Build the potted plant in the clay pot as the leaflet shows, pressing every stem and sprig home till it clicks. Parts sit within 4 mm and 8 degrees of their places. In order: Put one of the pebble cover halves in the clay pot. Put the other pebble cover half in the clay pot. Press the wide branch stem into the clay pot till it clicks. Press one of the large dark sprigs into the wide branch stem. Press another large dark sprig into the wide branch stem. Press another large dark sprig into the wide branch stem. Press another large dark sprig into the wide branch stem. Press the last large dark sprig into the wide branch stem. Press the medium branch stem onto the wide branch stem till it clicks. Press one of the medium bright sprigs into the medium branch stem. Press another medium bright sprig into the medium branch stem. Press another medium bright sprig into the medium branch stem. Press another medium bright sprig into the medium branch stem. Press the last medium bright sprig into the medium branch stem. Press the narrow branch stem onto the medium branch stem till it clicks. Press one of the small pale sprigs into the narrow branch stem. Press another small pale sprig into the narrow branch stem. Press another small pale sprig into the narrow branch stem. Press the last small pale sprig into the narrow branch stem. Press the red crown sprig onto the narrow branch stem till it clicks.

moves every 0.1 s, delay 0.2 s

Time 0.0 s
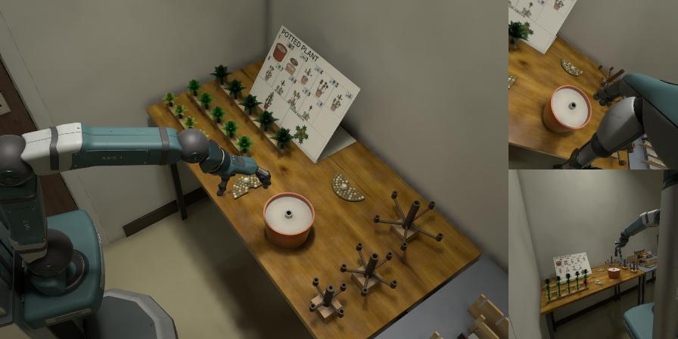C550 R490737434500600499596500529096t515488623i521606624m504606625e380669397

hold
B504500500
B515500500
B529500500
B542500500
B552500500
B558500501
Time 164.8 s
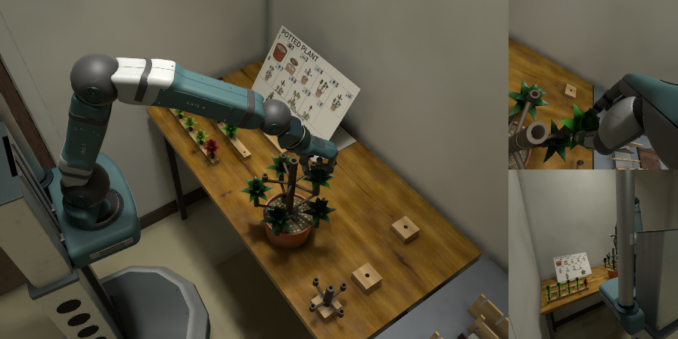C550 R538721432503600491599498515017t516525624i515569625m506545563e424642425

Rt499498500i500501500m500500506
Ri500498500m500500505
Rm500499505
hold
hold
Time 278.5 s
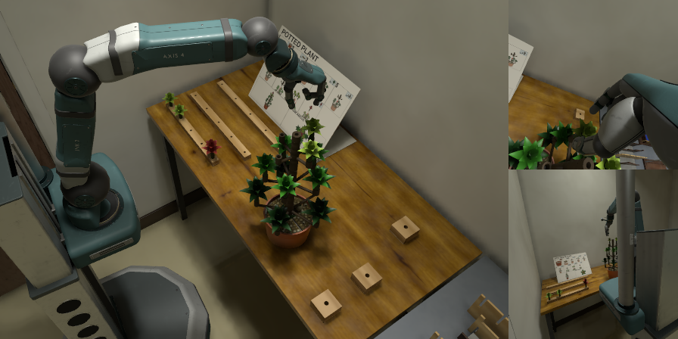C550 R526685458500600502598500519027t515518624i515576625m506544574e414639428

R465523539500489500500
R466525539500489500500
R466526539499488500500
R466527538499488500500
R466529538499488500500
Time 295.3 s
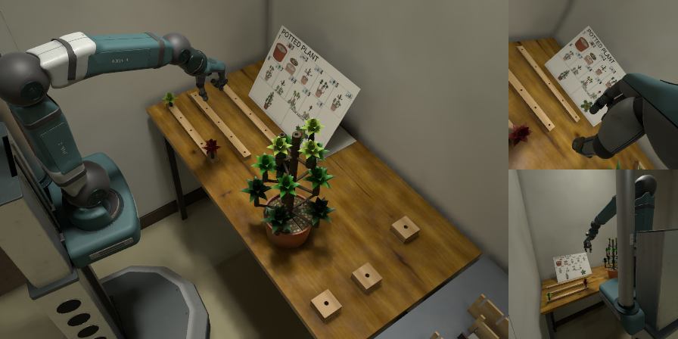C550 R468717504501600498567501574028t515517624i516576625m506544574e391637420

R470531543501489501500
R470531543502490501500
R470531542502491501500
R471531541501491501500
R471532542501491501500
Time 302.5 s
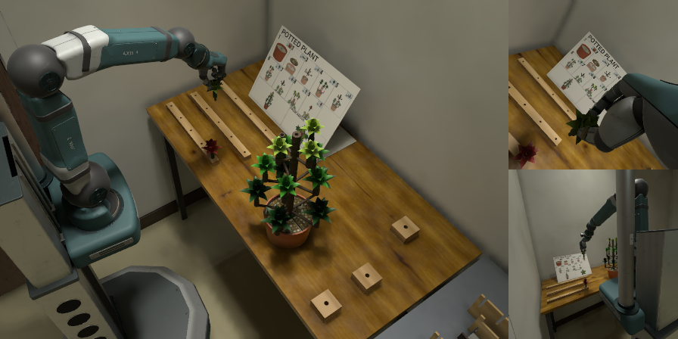C550 R470716510497600503573501569007t516532623i516563625m507545563e395637425

R535475458499513500500
R534476457499513500500
R534476457499513500500
R534477457499513499500
R535478456499513499500
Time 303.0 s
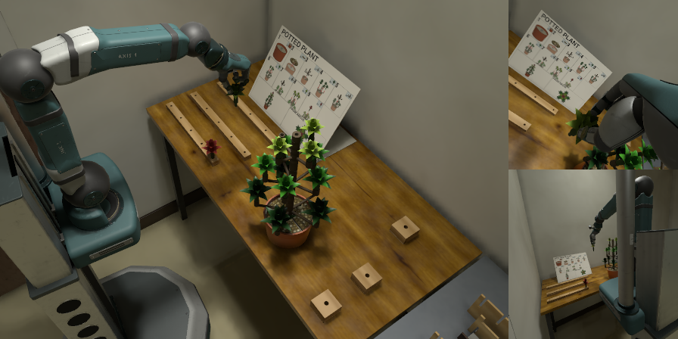C550 R487702489497600503587501550007t516532623i516563625m507545563e392637422

R534479456499512499500
R533482457499512500500
R531485459499511500500
R528489463499509500500
R524492468500508499500
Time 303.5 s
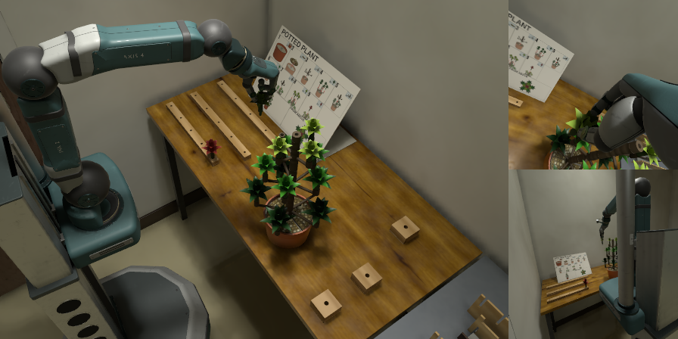C550 R504691468498600504596501529007t516532623i516563625m507545563e395637424

R518498475500506499500
R513501481500504500500
R508502489500502500500t505536482i507464481
R503501495t504530487i505470486m500500499
Rt503523491i504477490m500501498
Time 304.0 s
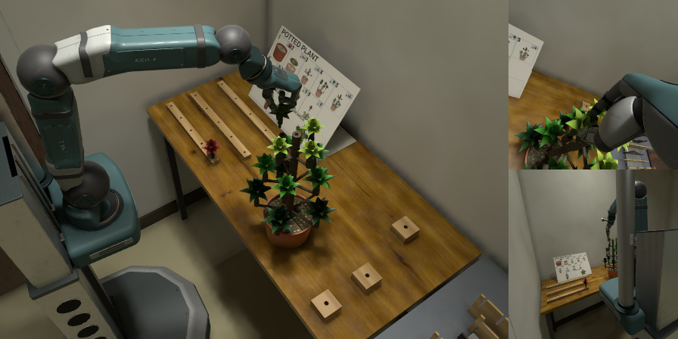C550 R515688454498600504599501516007t516532623i516563625m507545563e401637426

Rt502517494i502482493
R501500499500500500500t503517494
Ri503482494m500499501
R500502499500501500500
R500504499501502499500
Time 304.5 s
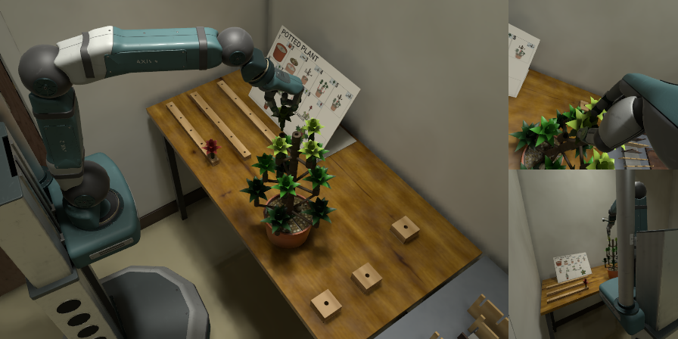C550 R515688453498600503599501515008t516531624i515563625m507546561e401637426

R500505499502503499500
R500506499502504499500
R501506499502503499500
R501506499
R500506500
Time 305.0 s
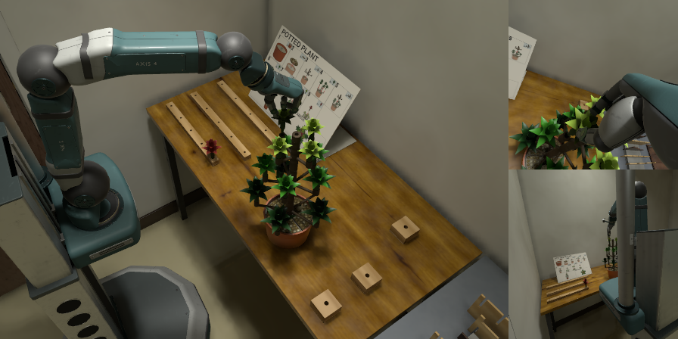C550 R516690452500600506599500511008t517531624i516563625m507545562e400637425

R500507500
R500506500
hold
hold
hold
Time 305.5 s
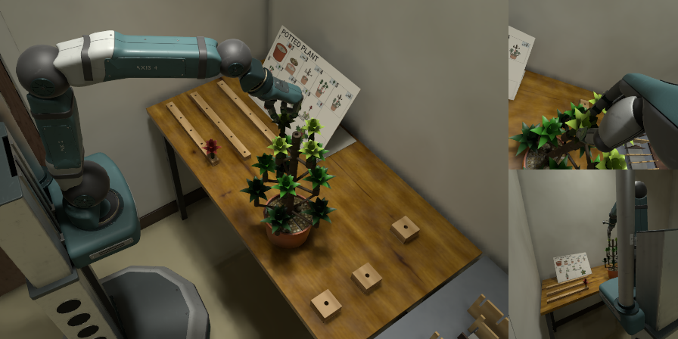C550 R516694452500600507600499510008t517531624i516563625m507545562e400637425

R500503500498498500500t501518494
R500506500497496500500
R500507501498497500500
R500507500
R500508499t501520493i502480492
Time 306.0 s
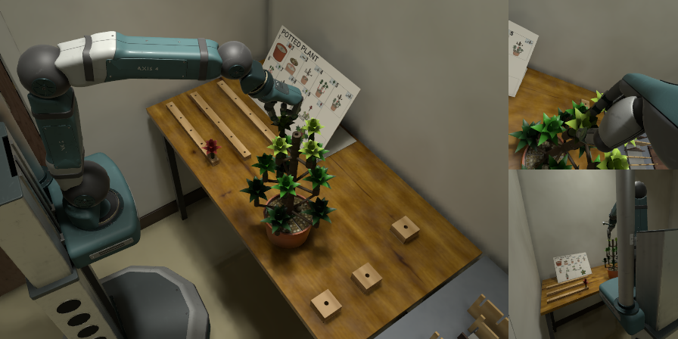C550 R516695452500600504599499513008t517531624i516563625m507545562e401637425

R501510500t501525491i503476490
R501513500t502529489i504472488
R502514499t503533485i506469485
R502515498t504537482i507466482
Rt504540479i507463479
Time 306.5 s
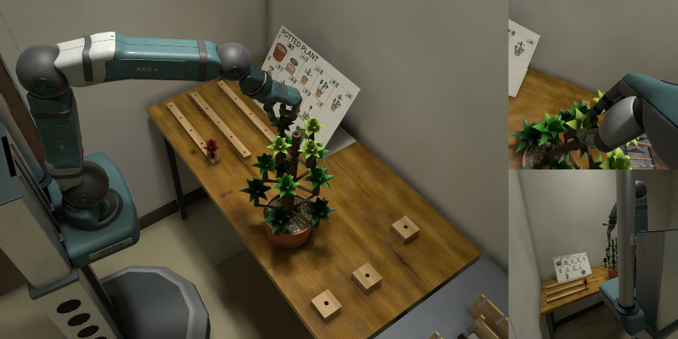C550 R515696453501600505599499514008t517531624i516563625m507545562e401637425

hold
hold
R502508498
R502502498
R502499498
R501497498
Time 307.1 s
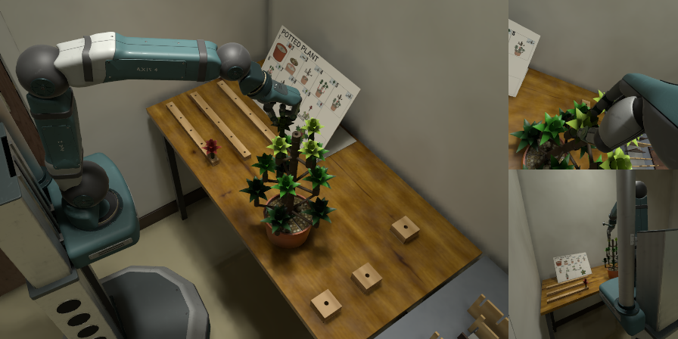C550 R515696453500600505599499514007t516532623i515563624m507545562e401637425

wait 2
R501497499
hold
Rt504534484i507467484
R500497499t501515495i502485495
Rt500499500i500501500
Rt500497500i500502500
Rt500497500i500504500
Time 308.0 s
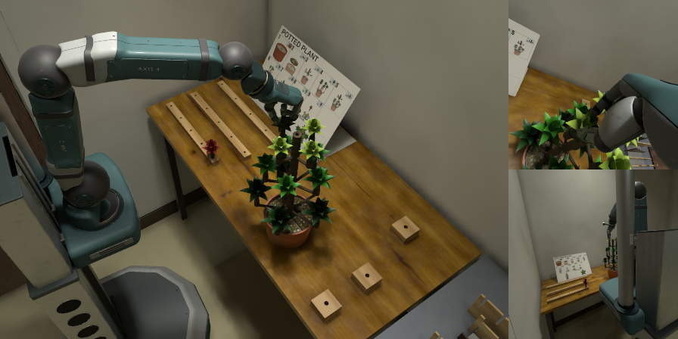C550 R516696453500600504599500514007t516532624i515563625m507545562e401637425

Rt499491499i500510500m500499504
Rt499490500i500512500m500498507
Rt499492500i500506500m500498508
Rt499498500i500500501m500500506
Rt500501500i500497500m500501505
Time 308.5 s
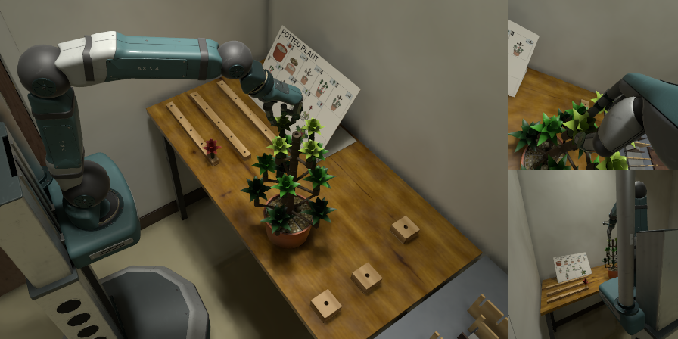C550 R516695452500600504599499514022t516521624i515573625m507544566e401637425

Ri500498500
hold
hold
R500487500t500496500i500505500
R499475501
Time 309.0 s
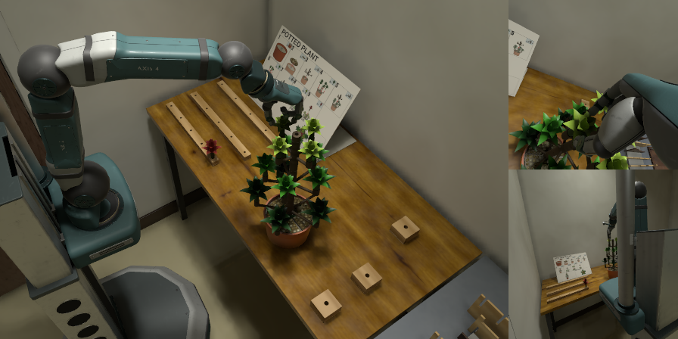C550 R516695452500600504599499514024t515520624i515573625m507544573e401637425

R495473505500498500500m500500501
R491479510500497500500
R485488518500495500500
R479499524499493500500
R474510530499491500500
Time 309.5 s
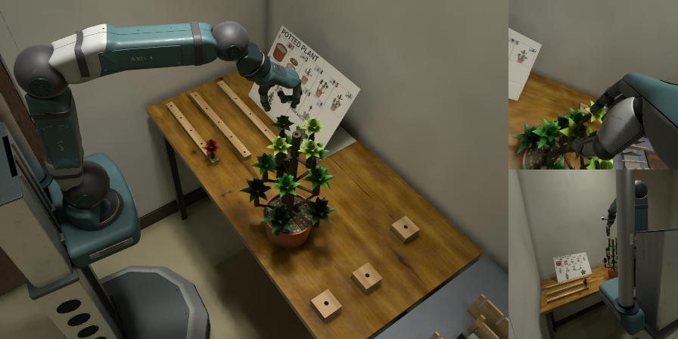C550 R513684455500600504599499517030t515516624i515578625m507544574e399637425

R472519534500489500500
R471526535500489500500
R471531534500489500500
R472534532500489501500
R474537531499489501500
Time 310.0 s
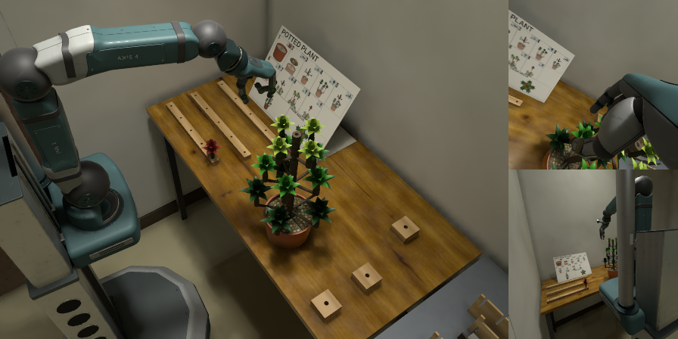C550 R499693471500600503594499535030t515516624i515578625m507544574e392637423

R475539531500490500500
R475540530500490500500
R476540528500491500500
R477542527500491500500
R478543526500491500500
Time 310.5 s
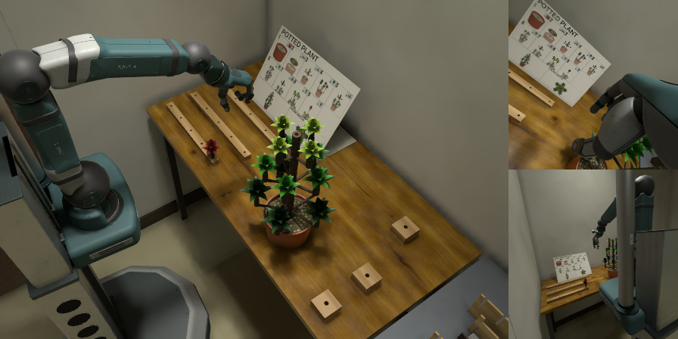C550 R485714486500600501585500552030t515516624i515578625m507544574e391637422

R478544525500491500500
R479544524500492500500
R480545523500492500500
R480545523500492500500
R480546522500493500500
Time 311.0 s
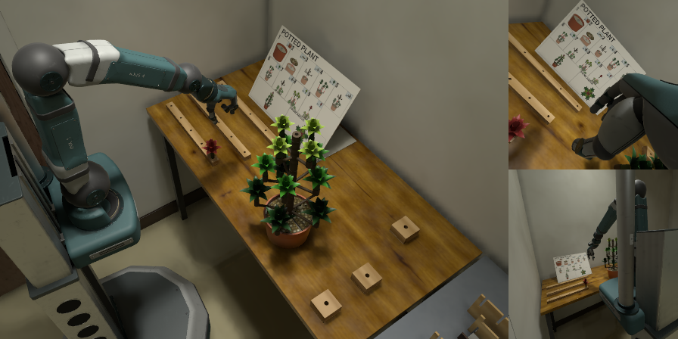C550 R475737498500600500576500565030t515516624i515578625m507544574e398637427

R482545520500493500500
R483542519500494500500
R485537516501495500500
R488532513501496500500
R490525511501497500500
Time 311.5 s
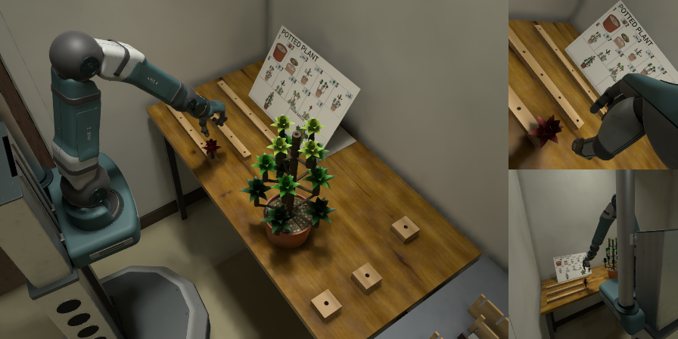C550 R465761509500600499566501575030t515516624i515578625m507544574e410640441

R492520509500497500500
R495511505
hold
R499500500
R500500500
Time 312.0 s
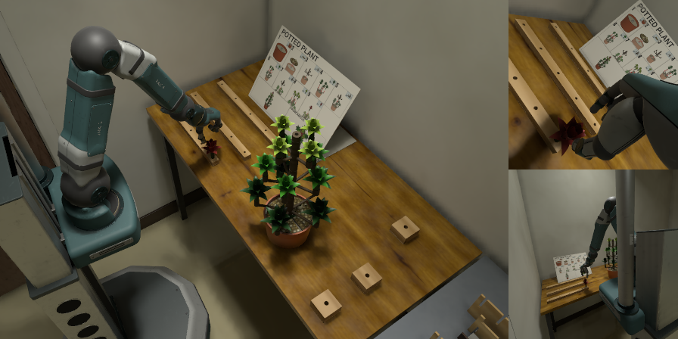C550 R462771513500600500563500578030t515516624i515578625m507544574e417644451

R500501500
R501507500
R501515499
R501519500
R500519500
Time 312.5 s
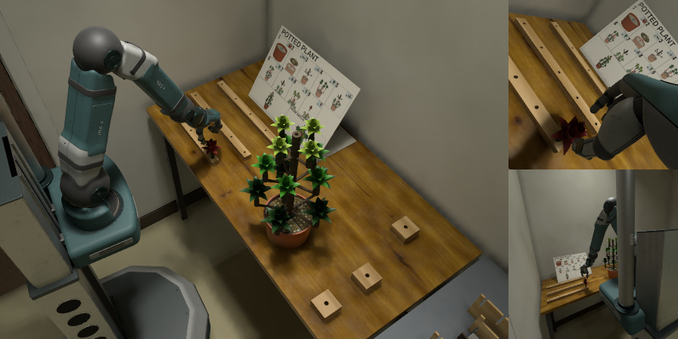C550 R462773513500600500563500578030t515516624i515578625m507544574e417645452

R500515500
R500512499
R500507500
hold
hold
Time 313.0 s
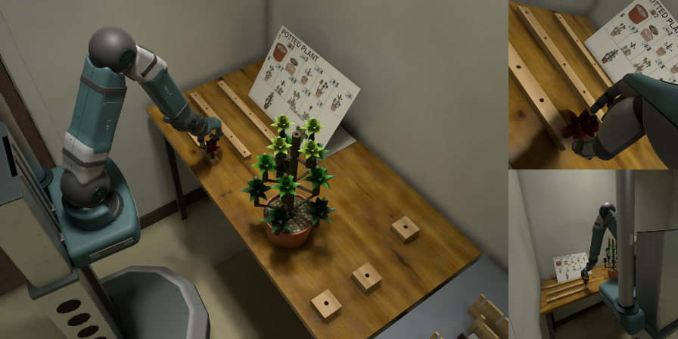C550 R462782513500600499563501578030t515516624i515578625m507544574e423649458

Rt500505500i500495500
hold
Ri500495500
Rt500503500i500496500
Rt500503500i500496500
Rt500503500i500496500
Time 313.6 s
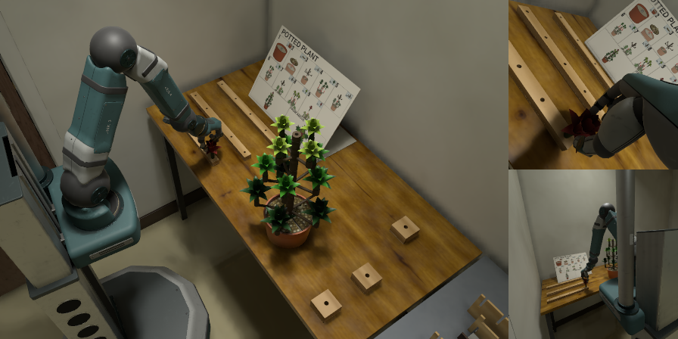C550 R462782513500600500563500578024t515520624i515573625m507544574e423650459

Rt500503500i500496500
Rt500503500i500496500
Rt500503500i500496500
Rt500503500i500496500
Rt500504500i500495500
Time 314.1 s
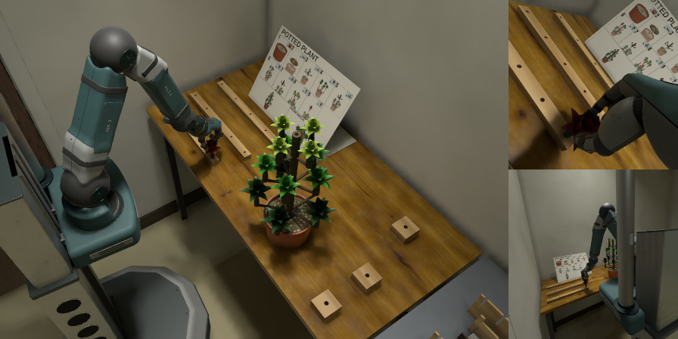C550 R462782513500600500563500578017t515524624i515567625m507544574e423649459

Rt500507499i501492498m500500499
Rt501521494i503479492m500500497
Rt503534486i506467484
Rt504538483i507466482m500500497
Rt504538483i507465482m500500497
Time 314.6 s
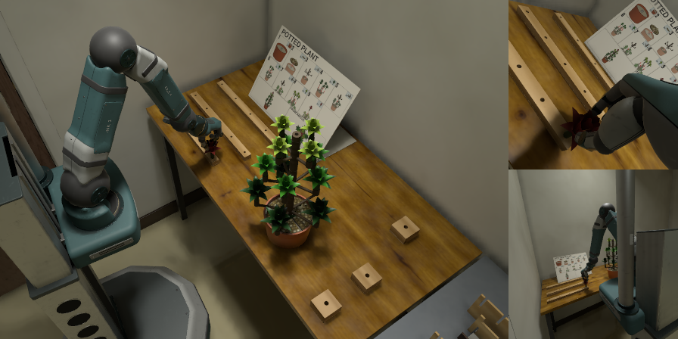C550 R462782513500600500563500578013t515526624i515563625m507544573e423649459

Rt503534486i506467484m500500497
Rt503527490i505473489m500500497
Rt502520494i503480493m500500497
R500498499t502519494i504481493m500500497
R500488499m500500497
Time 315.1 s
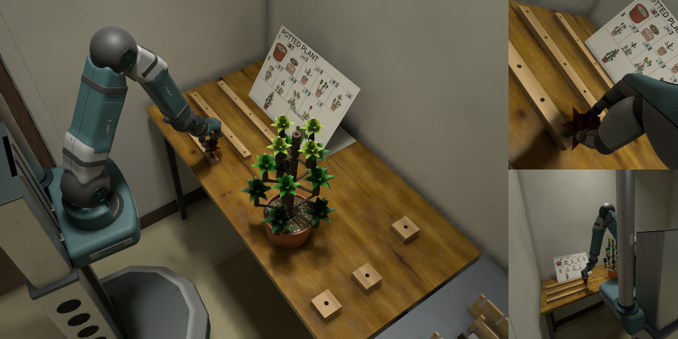C550 R462782513500600500563500578011t515528624i515563625m507544569e423649459

R500476500
R500464500i502480493m500500497
R500456500
R501450499
R503446497500501500500t502521494i502478492m500501499
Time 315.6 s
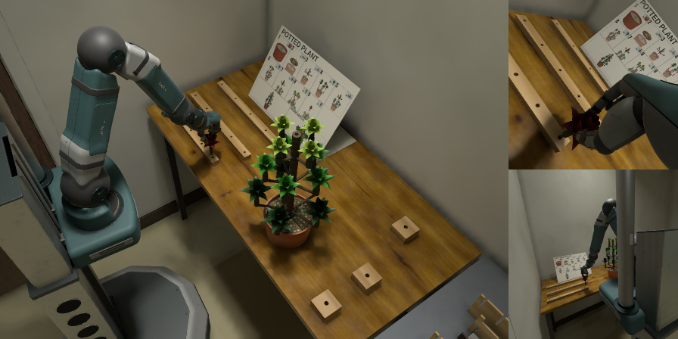C550 R462772513500600500563500578011t516528624i517564625m507544564e417645452

R505445494500502500500t503525491i504474489
R508446491500503500500t503530489i505471487
R511447488500504500500t504534486i507467484
R513447486499505501500t504537483i507464481
R515449483499506501500t505541480i508461478
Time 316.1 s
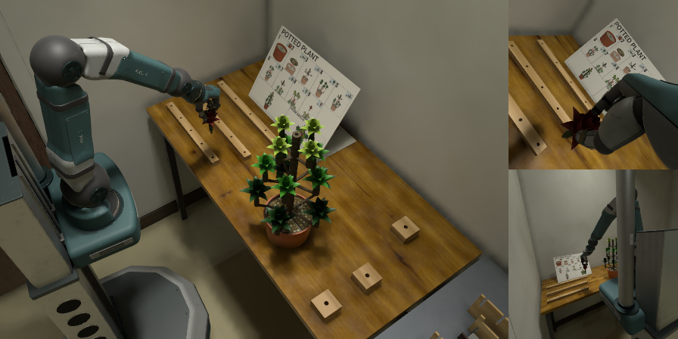C550 R464744510501600500565499576011t516528624i515563625m507545562e402638433

R518451481500506500500t505540480
R520452478500507500500
R522453476499508500500
R523455474499508500500
R525457472499509500500
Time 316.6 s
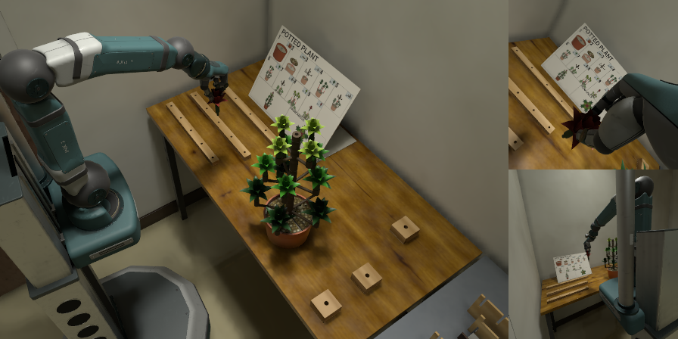C550 R472716501500600500573500568010t516529624i515563625m507545562e392637421

R526458471500510500500
R528459469500510500500
R529462467499510500500
R531464466499510500500
R532466465499511499500
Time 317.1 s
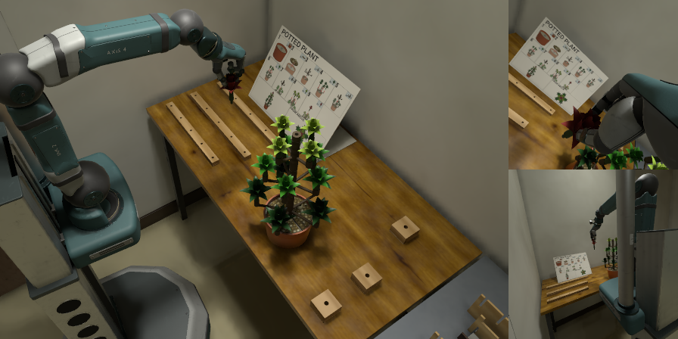C550 R484692487500600500584500555010t516529624i515563625m507545562e388638420

R532468463500511499500
R533470462499511500500
R535472461499511500500
R537477459499511500500
R537481457499511499500
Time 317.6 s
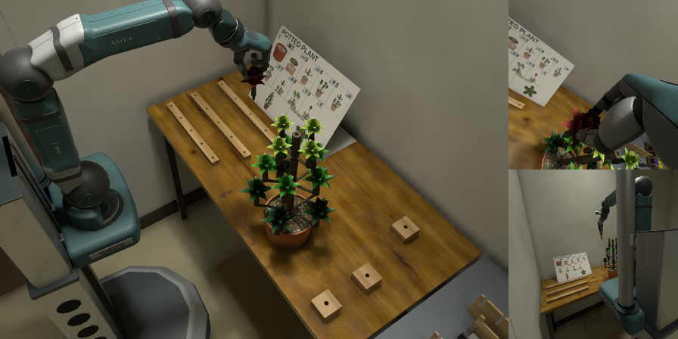C550 R500673470500600500593500537010t516529624i515563625m507545562e393637424

R535488458500511499500
R533496461500510500500
R528507467499508500500
R521516475499505499500
R512520484499503499500
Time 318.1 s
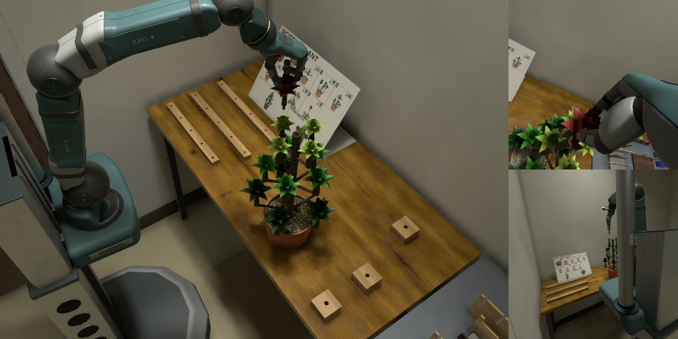C550 R517664450499600500598501518010t516529624i515563625m507545562e406638426

R506519492
R502512496t503533486i507465483
R501504498t501527490i505472488m500501499
Rt501520494i504478492
Rt500517495i503480493
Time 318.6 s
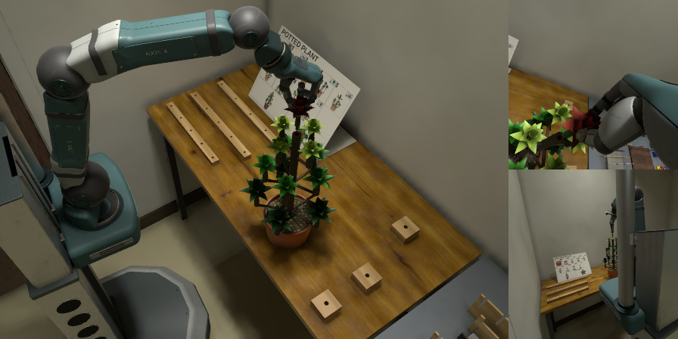C550 R524673443500600499599500513010t516529624i515563625m507545562e409638426

Rm500499500
R500502500
R500505501500500499500t502519494m500499501
R500505501
R500505500500500499500
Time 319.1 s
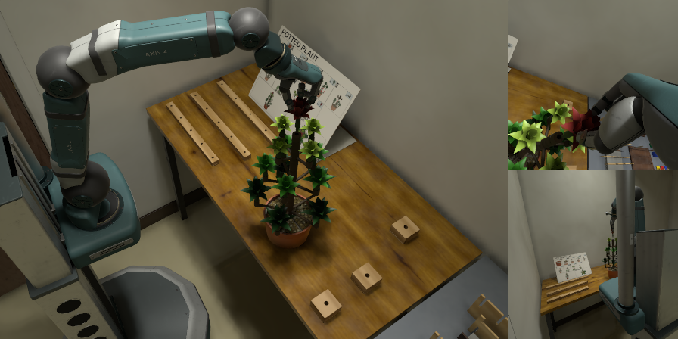C550 R524673442500600499599500513012t515527624i516563625m507545561e409638426

R500506500
R500506500
R500506500
R500506500
R500504500
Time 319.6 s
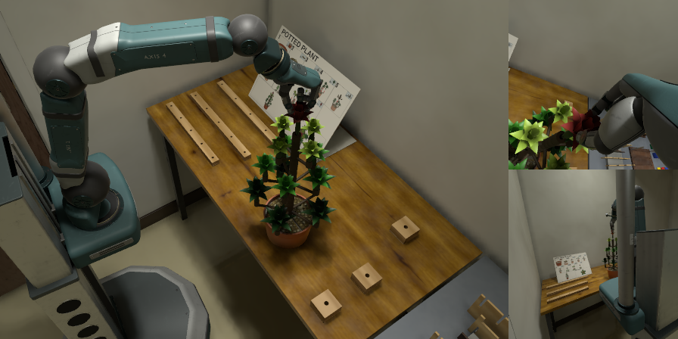C550 R524676443501600499599499513012t515527624i516563625m507545562e408638426

hold
hold
R500503500
R500507500
R500507500
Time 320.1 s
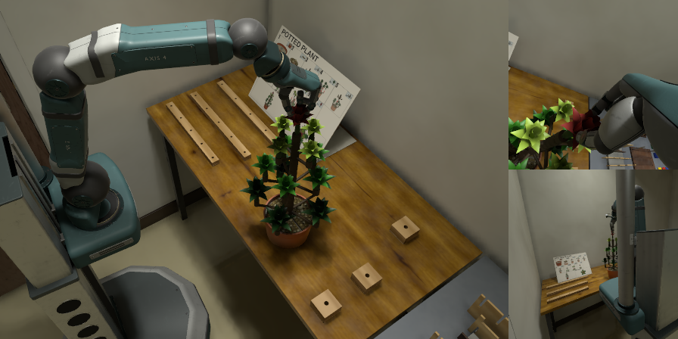C550 R524678443502600499599499513012t515527624i516563625m507545562e407638426

R500506500
R500508500t503521493i503479492
R500510500t504525491i504475490
R501511500t505529489i506471487
R501513499t505533486i506468484
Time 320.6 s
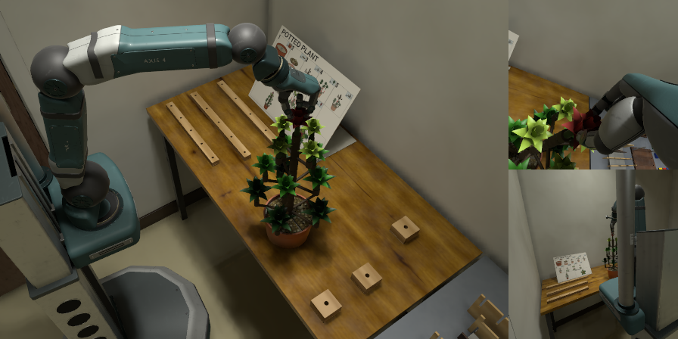C550 R524680443502600499599498513011t515528624i515563625m507545562e407638426

Rt505536484i508464481
R501512500t505539481i508462479
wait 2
R501506500
R501501500
R501499500
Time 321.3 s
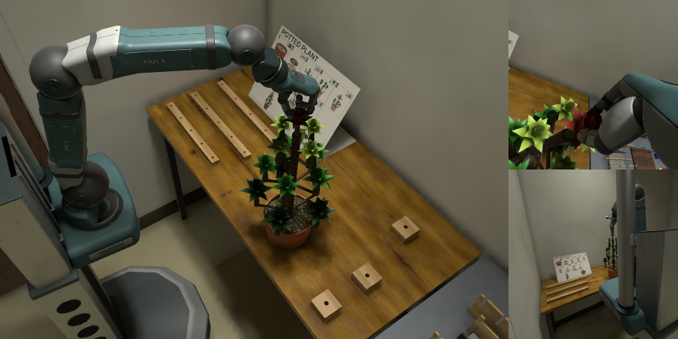C550 R523681443503600499599497513009t515530623i515563624m507545562e407638426

R500498499
R500498499t505537483i507464481
Rt504531487i506470486
R500498500t504535485i506467483
Rt505538482i507463480
Rt504531488i506470486
Rt501511497i501489497
Rt500499500i500501500
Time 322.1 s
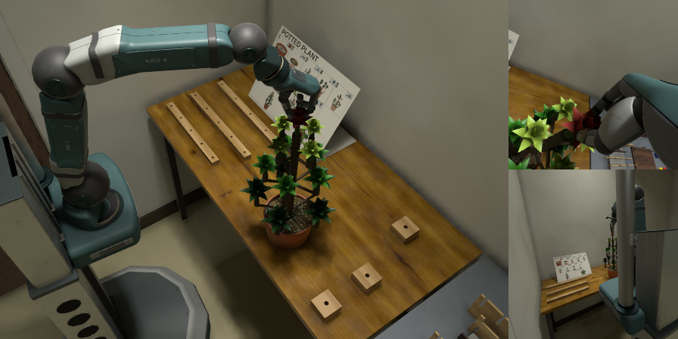C550 R524680443502600499599499513010t515528624i516562625m507545562e407638426

Rt500497500i500503500
Rt500496500i500505500
Rt501490500i500512500m500499505
Ri500512500m500499506
Rt500495500i500506500m499500506
Rm499500506
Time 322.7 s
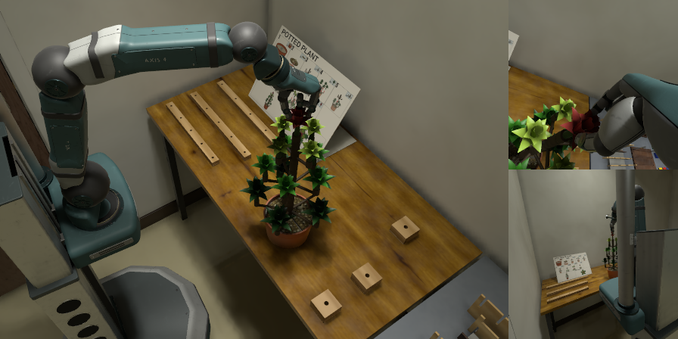C550 R524680443502600499599498513020t515522624i515570625m507544563e407638426

Rt500501500m500500506
hold
Rm500500502
hold
hold
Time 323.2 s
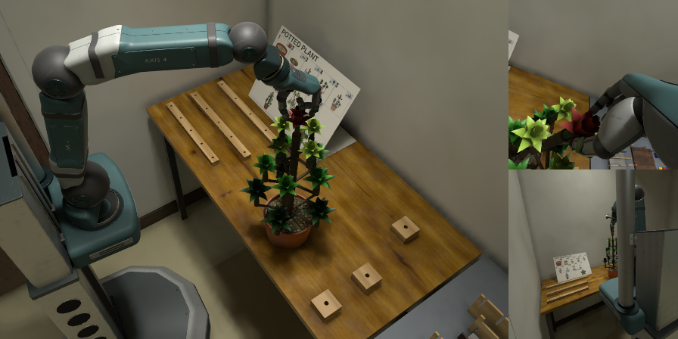C550 R524680443502600499599499513027t515518624i515576625m507544574e407638426

R500487500t500488500i500513500
R500474500t500482500i500519500
R497467502t500484500
R492466506500499500500
R483470514500497500500
R474477520500495500500
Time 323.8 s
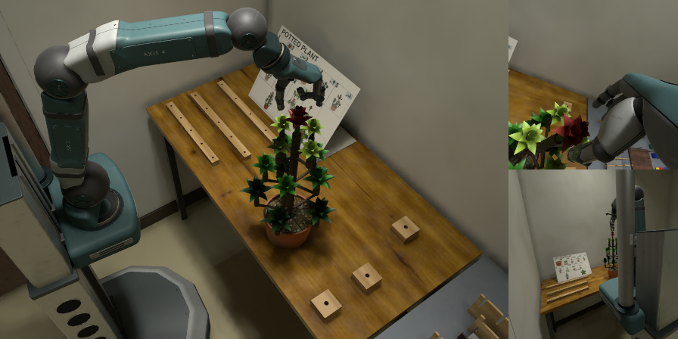C550 R523671443502600499599499513050t515503624i515593625m506544574e408638426

R466485527500493501500
R461493531500491501500
R461501532500491501500
R462506531501491501500
R467509528501492501500
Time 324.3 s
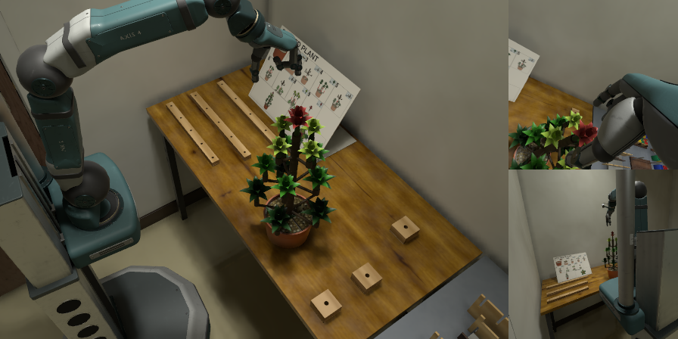C550 R508660454501600499597499524055t515499624i515594625m506544574e399637425

R473511524500493501500
R479512519500494501500
R485511514500496501500
R491507509
hold
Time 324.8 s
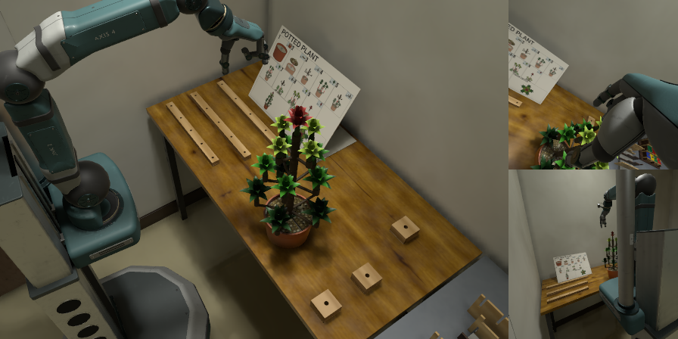C550 R492665466501600499593499537055t515499624i515594625m506544574e387638421

hold
R500500501500500500500
hold
hold
hold
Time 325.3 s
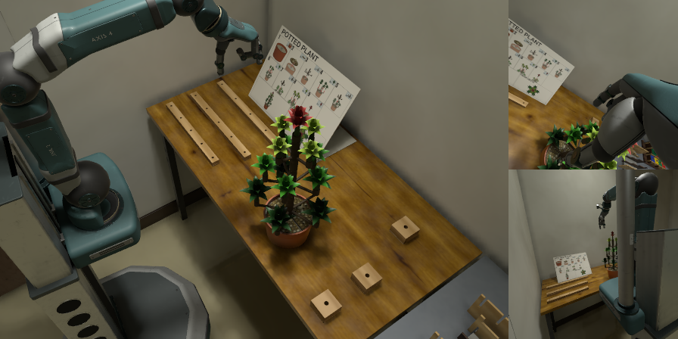C550 R490666468500600500592500539055t515499624i515594625m506544574e386638420

hold
hold
hold
hold
hold
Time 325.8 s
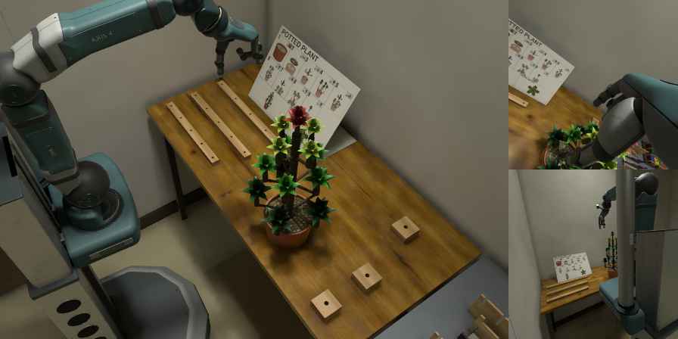C550 R490667469500600500592500539055t515499624i515594625m506544574e386638420

done
